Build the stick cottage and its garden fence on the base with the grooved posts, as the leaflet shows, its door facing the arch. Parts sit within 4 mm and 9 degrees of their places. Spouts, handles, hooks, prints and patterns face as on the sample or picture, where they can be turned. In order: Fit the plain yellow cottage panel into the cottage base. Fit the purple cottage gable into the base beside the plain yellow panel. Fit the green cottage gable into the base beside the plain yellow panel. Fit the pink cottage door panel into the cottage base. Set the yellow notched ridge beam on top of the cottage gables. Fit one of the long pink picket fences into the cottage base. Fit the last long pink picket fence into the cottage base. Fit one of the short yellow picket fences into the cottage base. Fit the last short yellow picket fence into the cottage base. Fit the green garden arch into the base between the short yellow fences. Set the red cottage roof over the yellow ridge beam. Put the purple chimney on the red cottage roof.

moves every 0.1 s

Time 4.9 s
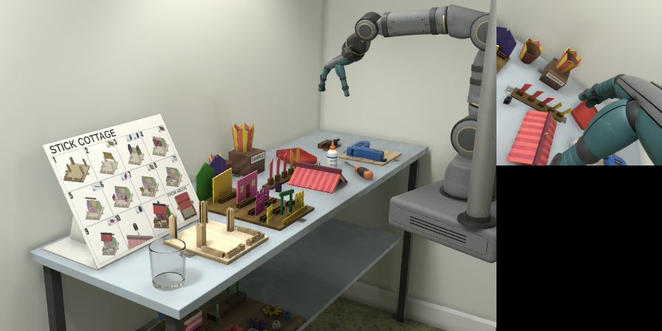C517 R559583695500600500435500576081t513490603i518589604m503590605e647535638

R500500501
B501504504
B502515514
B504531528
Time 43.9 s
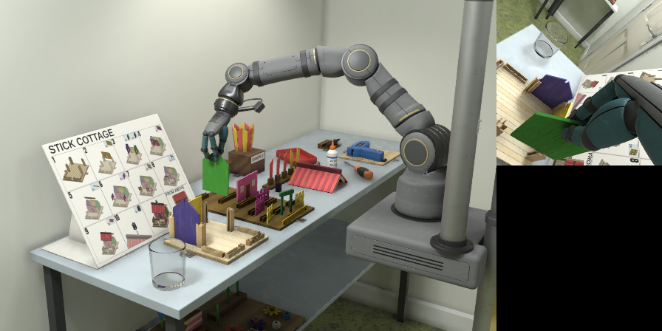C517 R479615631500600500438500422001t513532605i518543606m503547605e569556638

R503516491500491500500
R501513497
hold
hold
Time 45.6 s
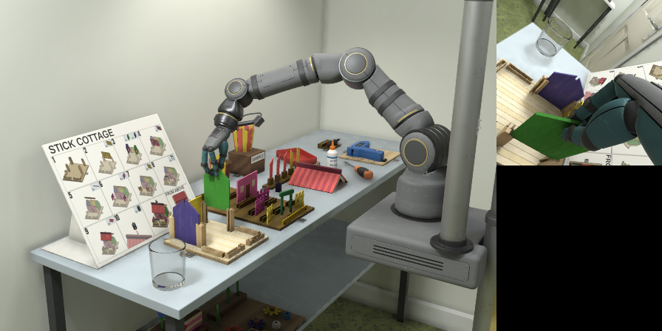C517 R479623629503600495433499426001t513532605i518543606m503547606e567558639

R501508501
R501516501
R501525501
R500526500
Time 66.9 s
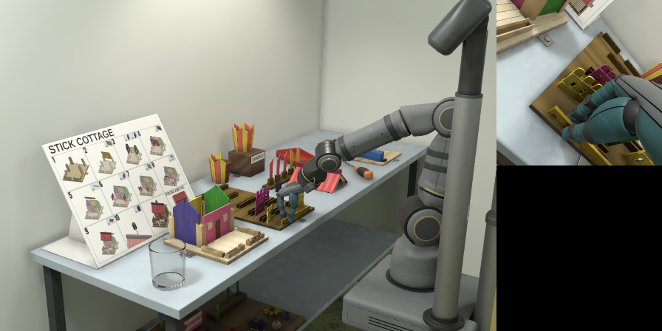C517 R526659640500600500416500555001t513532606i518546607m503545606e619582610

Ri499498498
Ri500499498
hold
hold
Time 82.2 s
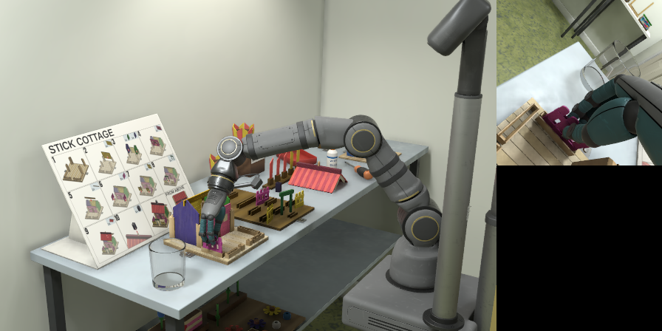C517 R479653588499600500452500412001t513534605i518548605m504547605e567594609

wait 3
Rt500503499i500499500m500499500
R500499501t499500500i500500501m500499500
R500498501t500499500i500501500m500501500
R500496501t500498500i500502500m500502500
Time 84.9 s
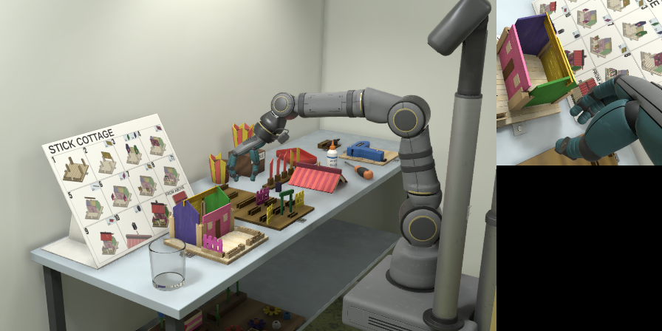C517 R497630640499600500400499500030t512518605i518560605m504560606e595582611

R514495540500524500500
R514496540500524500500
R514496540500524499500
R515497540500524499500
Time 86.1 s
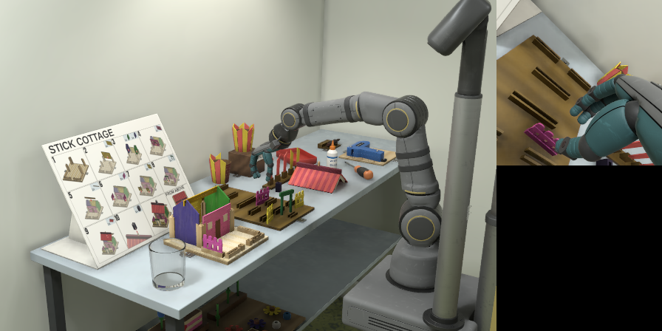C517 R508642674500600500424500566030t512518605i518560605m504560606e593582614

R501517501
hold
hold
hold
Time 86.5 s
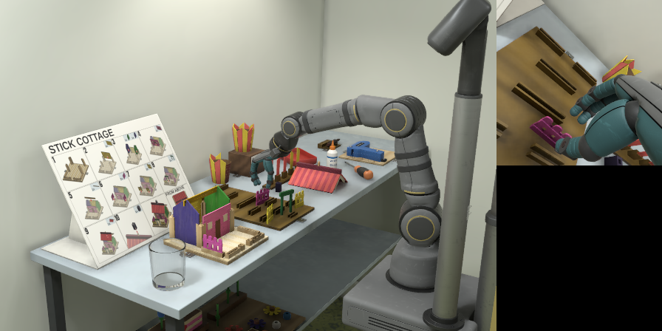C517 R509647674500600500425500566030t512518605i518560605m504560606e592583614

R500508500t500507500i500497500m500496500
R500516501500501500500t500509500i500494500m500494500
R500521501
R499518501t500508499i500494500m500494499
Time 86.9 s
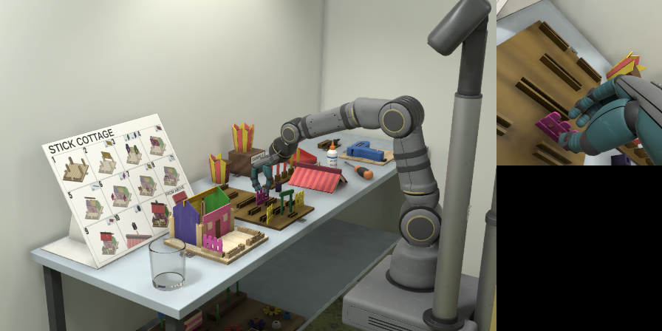C517 R509652674500600500425500566017t513526605i518555606m504555606e591583614

R500511500t500507499i500494499m500494499
R500506500t500506500i500494500m500494500
Rt500505500i500495500m500495500
Rt500505500i500496500m500495500
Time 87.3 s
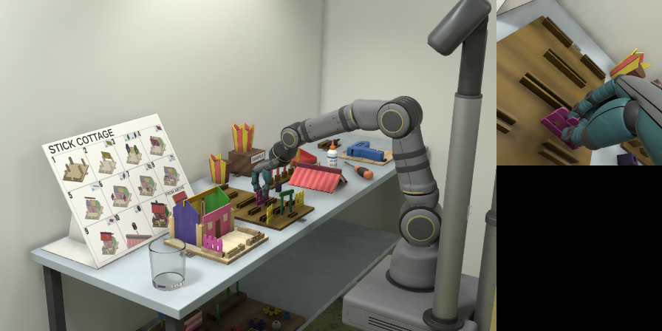C517 R508654674500600500425500566004t513532605i518549606m504548605e590583614

Rt500505500i500494500m500495500
Rt500501500i500494500m500497500
Rt500505498i500497499m500499499
Rt501507497
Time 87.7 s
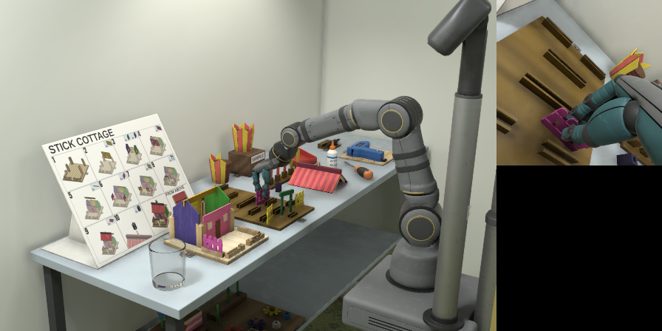C517 R509654674500600500425500566002t513532605i518546606m503547606e590583614

hold
Rt501506498
Rm500498499
hold
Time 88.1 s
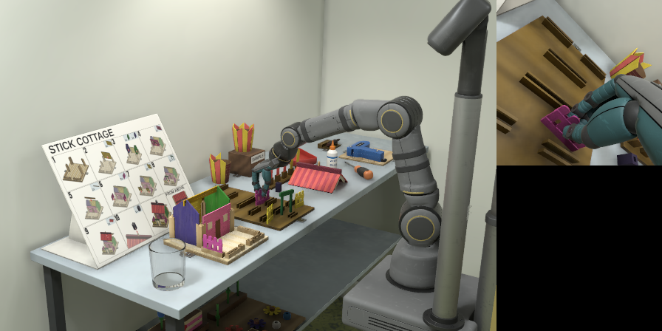C517 R508654674500600500425500566002t513534605i518548606m503548605e590583614

hold
R500491501
R500482499500499500500
R499475494501494500500
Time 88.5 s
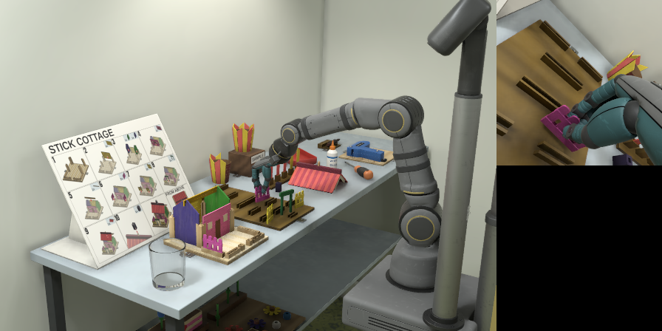C517 R508650674500600500425500566001t513534605i518548606m503548605e591583614

R498475486500488500500
R496482480500482500500
R495489477500478500500
R495495475500477500500
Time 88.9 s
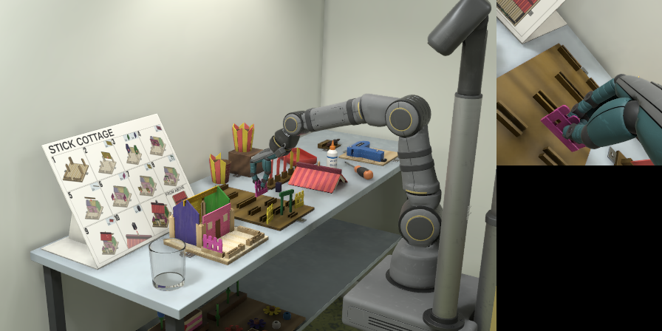C517 R507645667500600500413500549001t513534605i518548606m503548605e594582613

R495497474500476500500
R495497473499476500500
R495497473499476500500
R495497474500476500500
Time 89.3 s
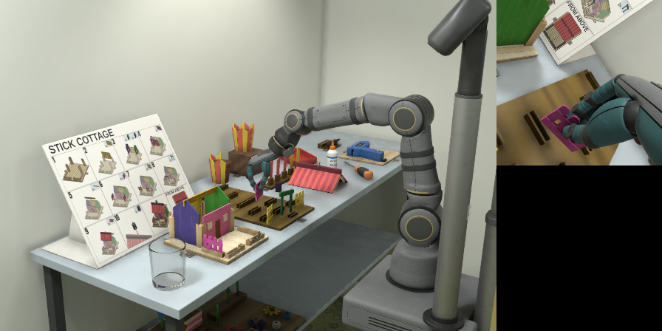C517 R506644658500600500403500523001t513534605i518548606m503548605e596582613

R495498474500476500500
R495498474500476500500
R495498474500476500500
R495497473500476500500
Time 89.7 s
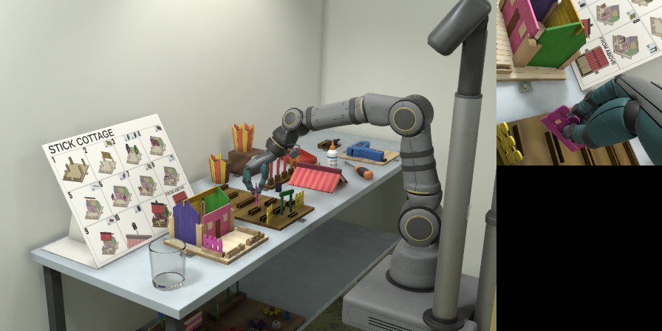C517 R504643649500600501400500494001t513534605i518548606m503548605e596582612

R495497474499476500500t500504499i499496498
R495497474499476499500
R495497474499476499500
R495497473500476500500
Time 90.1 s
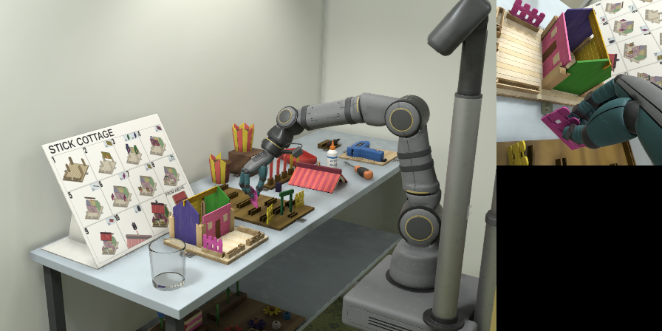C517 R503642639500600500406500466002t513533605i517547605m503547605e594582613

R495497474500476500500
R495497474500477500500
R495497474500476500500
R496498474499477500500
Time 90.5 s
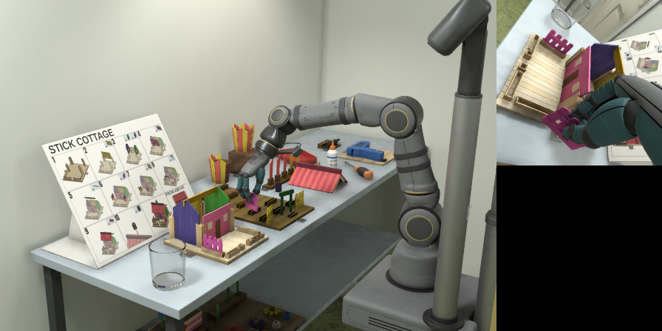C517 R502641630500600501419500441002t512533605i517547605m503547605e591583613

R496498474499476500500
R495503474499477500500e484504499
R495509476500478500500
R496516482500484500500
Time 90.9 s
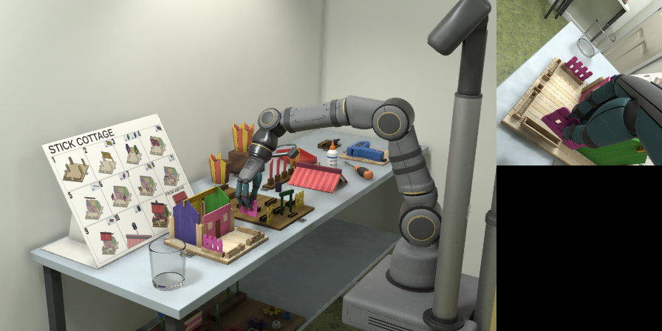C517 R500642621500600500438500422002t512533605i517547605m503547605e586584613

R498519490500490500500
R500514497
Ri500498499
hold
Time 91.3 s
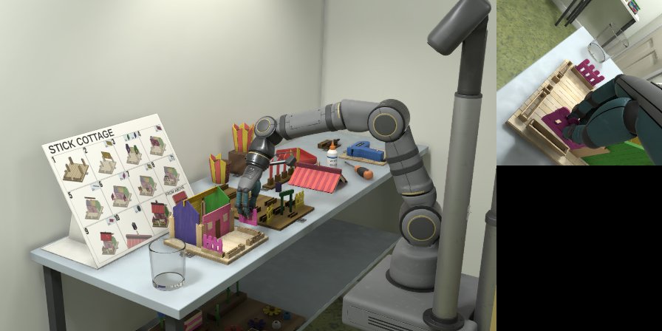C517 R500647620500600500442500418002t513533605i517547605m503547605e583585613

hold
R501502501501497501500
R502503501502494503500
R502505501
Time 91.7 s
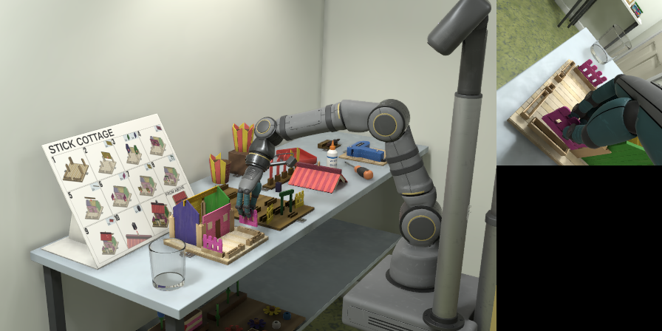C517 R500648620498600501446500416002t513533605i518548605m503547605e583585613

R501506500
R500508500501499500500
R500509500
R501510501
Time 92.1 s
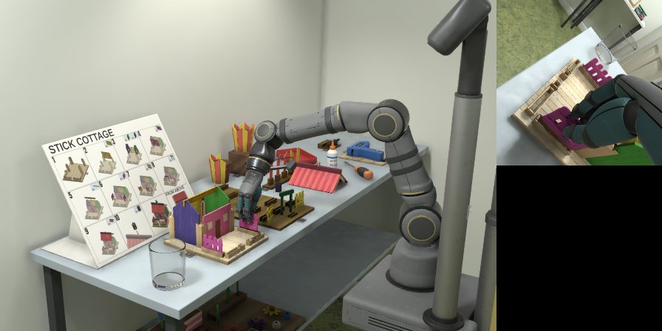C517 R500650620498600503447501415002t513533605i518548605m503547605e583585614

R501510501
R500509501
R500507501
R500504501
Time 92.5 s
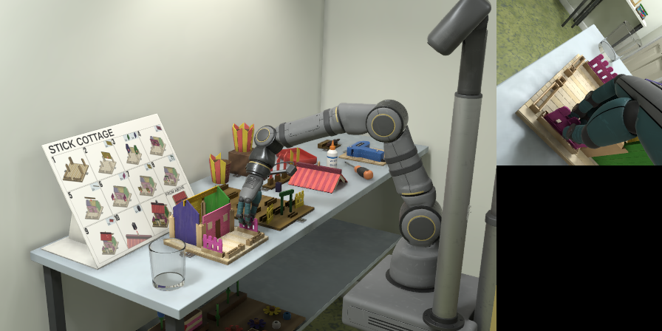C517 R500654620497600503447501415002t513533605i518548605m503547605e582585614

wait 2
Rt500504499i500498500
R500499500t500501500i500499500m500499500
R500498500t500499500i500501500m500501500
R500496500t500499500m500502500
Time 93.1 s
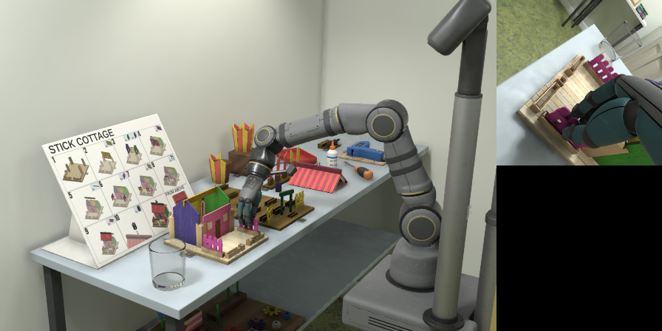C517 R500653620498600503447501415003t512532605i518548605m503548605e582585614

R500490501t500498500i500502500m500503500
R501482502500501500500t500497500i500503500m500503500
R502472504500506500500t500493500i500506500m500505500
R504467507499512500500t500488500i500512500m500510500
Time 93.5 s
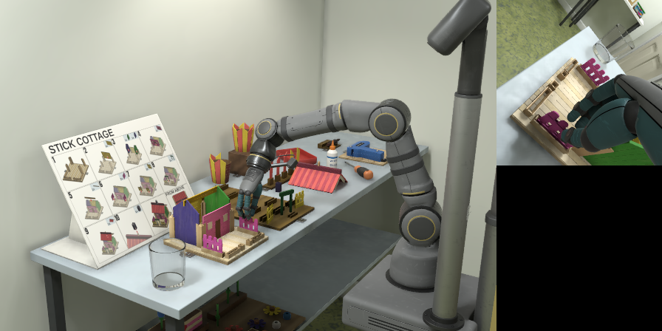C517 R501647620498600503444501417012t512528605i518553605m503552605e584585613

R506470510499518500500t500488499
R507478512499521500500i500506500m500507500
R508487512500523500500
R508492512500523500500
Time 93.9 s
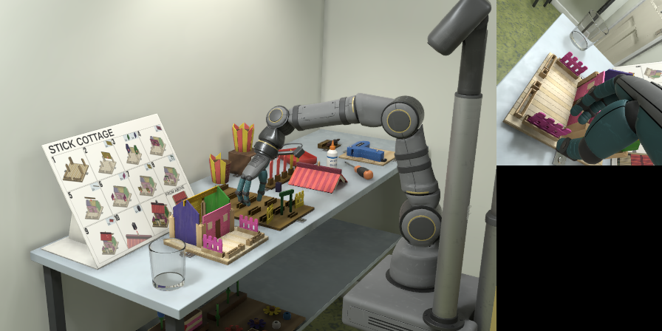C517 R503640624498600502426500433030t512518604i518561605m503560605e591582612

R508496513500524500500
R508498513499523500500
R508500513499523500500
R508502513499523500500
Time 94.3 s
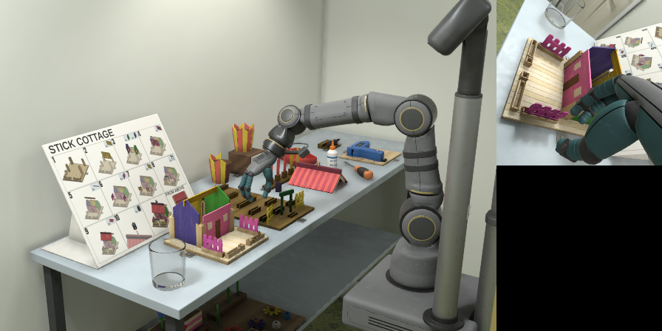C517 R506639628499600502410500456030t512518604i518561605m503561605e598581610

R508503513499523500500
R508504513500523500500
R508503512500523500500
R508504512500524500500
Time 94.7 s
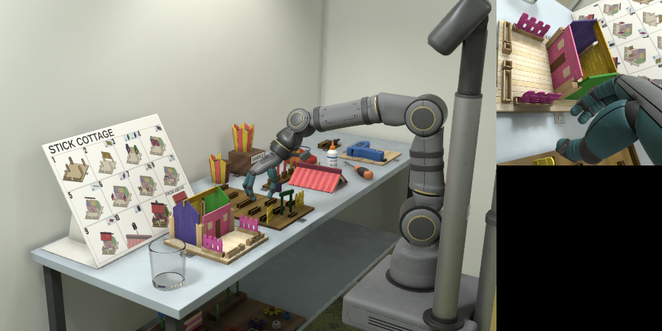C517 R508641632500600501402500482030t512518604i518561605m503561605e604581609

R508504512499524500500
R508504513499523500500
R507504513499523500500
R507504513500523500500
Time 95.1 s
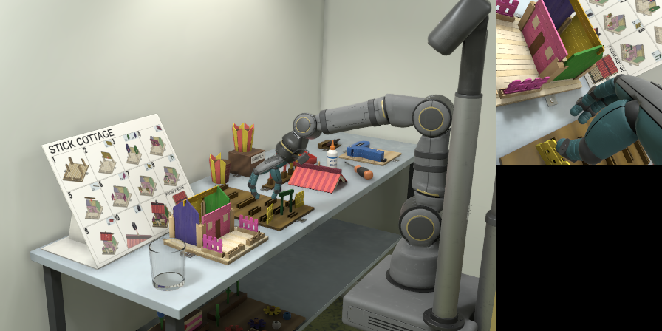C517 R511642637500600500400500510030t512518604i518561605m503561605e608580608

R508505512500523500500
R508506512500522500500
R506510510499518500500
R504513507499513500500
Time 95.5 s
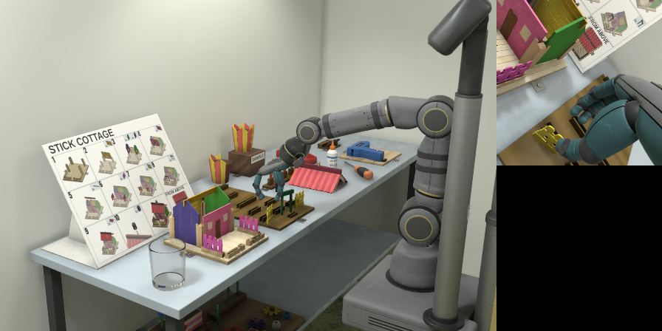C517 R513645640500600500406500534030t512518604i518561605m503561605e610581606

R502511504
R501506502500503500500
hold
hold
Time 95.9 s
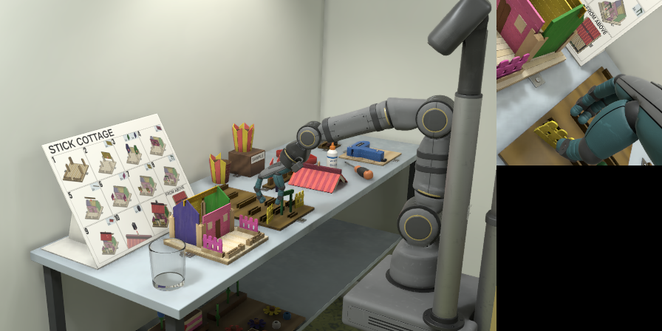C517 R514647641500600500407500538030t512518604i518561605m503561605e610581606

hold
R500508501t501504500i500496500m500495500
R500516501
R500521501i500496500m500495500
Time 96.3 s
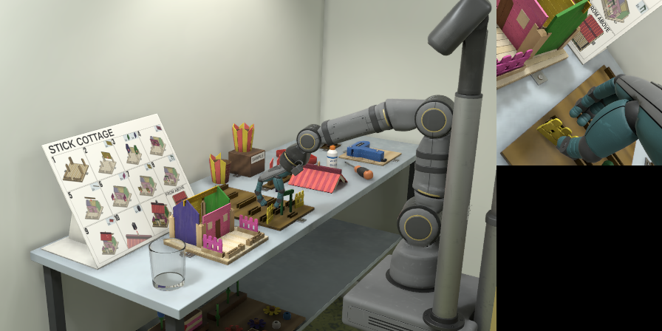C517 R514650641500600500407500538024t513521604i518557605m503557605e609580606

R500518500t500503500i500496500m500495500
R500511500t500503500i500496500m500495500
Ri500496500m500495500
Rt500503500i500496500m500495500
